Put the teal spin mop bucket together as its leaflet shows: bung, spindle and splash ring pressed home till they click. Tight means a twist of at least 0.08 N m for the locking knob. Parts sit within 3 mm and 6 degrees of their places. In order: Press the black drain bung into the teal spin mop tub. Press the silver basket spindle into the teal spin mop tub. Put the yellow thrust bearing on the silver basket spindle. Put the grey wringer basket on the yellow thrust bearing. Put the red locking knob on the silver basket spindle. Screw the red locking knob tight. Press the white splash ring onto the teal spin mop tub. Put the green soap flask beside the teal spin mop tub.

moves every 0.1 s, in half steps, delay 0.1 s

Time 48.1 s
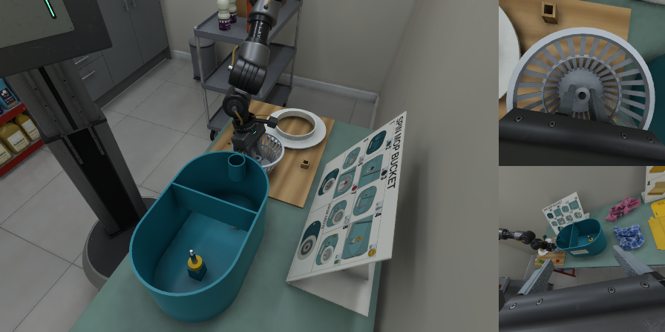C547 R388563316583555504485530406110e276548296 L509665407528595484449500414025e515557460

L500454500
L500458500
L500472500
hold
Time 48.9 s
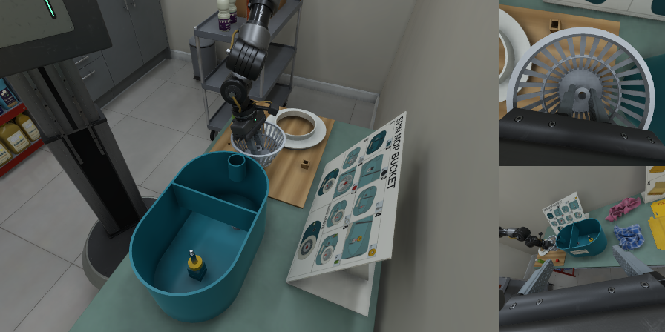C547 R388563316583555504485530406110e276548296 L509655407528595484448500414025e516552462

L498422496500512500500e503452518
L494404494500514500500e501440516
L492392486500516500500
L489388474500516500500
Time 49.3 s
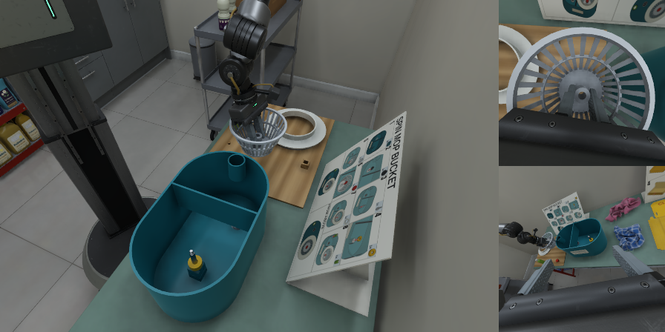C547 R388563316583555504485530406110e276548296 L508637406526595480441500420025e516541467

L483394459500516500500
L478404445502516500500
L469422427502518500500
L461438411502518500500e493448408
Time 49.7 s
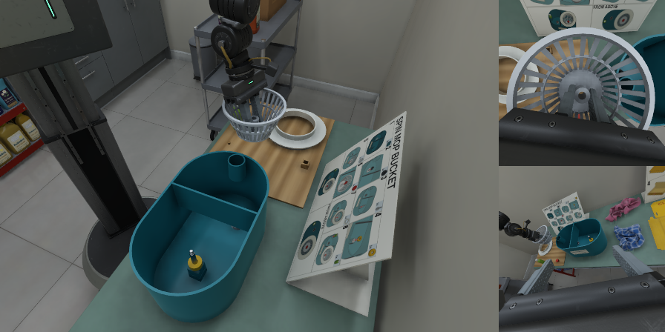C547 R388562316583555504485530406110e276548296 L505620398524595478433500426025e516533463

L455456400500518500500e488456396
L456468394500516500500
L454482394500516500500
L454490394500518500500
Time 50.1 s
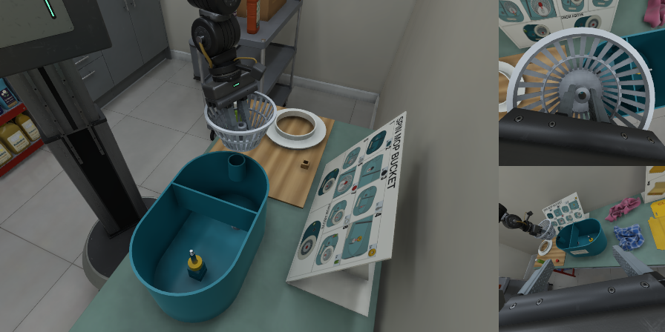C547 R388563316583555504485530406110e276548296 L496612378521595476425500434025e514524444

L452498394498518500500
L452502392498518500500
L452510394498518500500e461502407
L454512392498518500500
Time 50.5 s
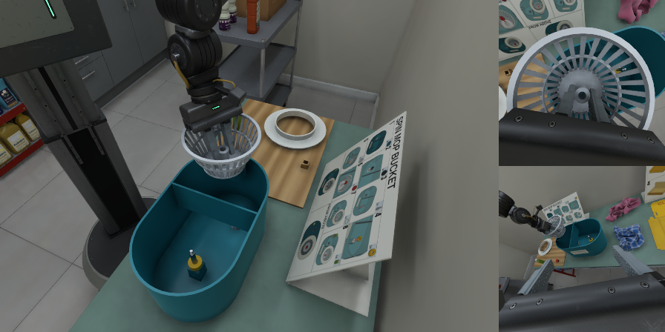C547 R388563316583555504485530406110e276548296 L487612357518595474417500444025e508524424

L454520394498516500500
L454526396500516500500
L455538402500518500500
L459548409498518500500
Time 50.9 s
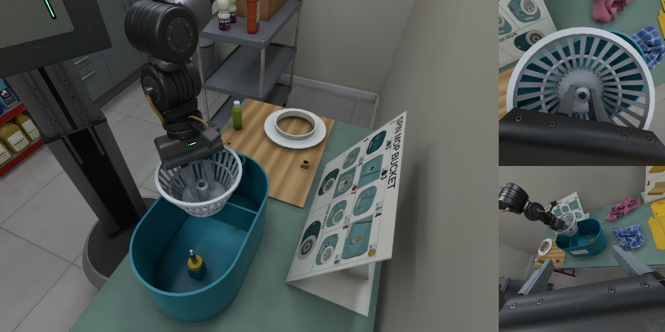C547 R388563316583555504485530406110e276548296 L476617334514595472411500455025e496529401

L467562423498516500500
L476570441498514500500
L487566468498512500500
L494550488498508500500
